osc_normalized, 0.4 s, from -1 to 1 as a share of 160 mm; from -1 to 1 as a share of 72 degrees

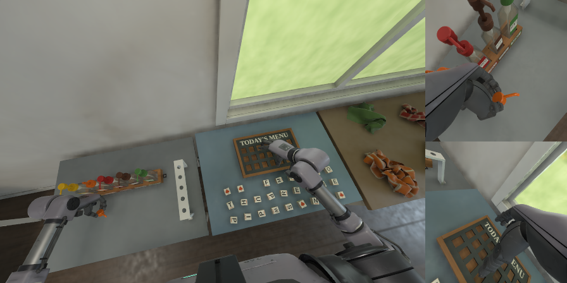R 350 -330 1012, 0 0 -100, 91 42 0, 96, tips 15 -12 123, 26 105 124, 5 106 125, -16 106 122, -40 102 103. L 263 538 935, -59 10 -80, -76 28 59, 20, tips 12 -28 123, 22 -63 125, 5 -63 125, -12 -42 56, -28 -39 51. Base. Camera 215 -11 1710, 35 -7 -93, -20 -98 0

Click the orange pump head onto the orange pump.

[0.000, 0.000, 0.000, 0.000, 0.000, 0.000, -1.00, 0.000, 0.000, 0.000, 0.000, 0.000, 0.000, 0.000, 0.000, 0.000, 0.000, 0.000, 0.000, 0.000, 0.000, 0.000, 0.328, 0.130, 0.431, -0.183, -0.149, -0.369, 0.90, 0.008, -0.002, -0.006, 0.000, 0.000, 0.000, 0.000, 0.000, 0.000, -0.001, -0.008, -0.003, -0.002, -0.008, -0.005, 0.000, 0.000, 0.000]
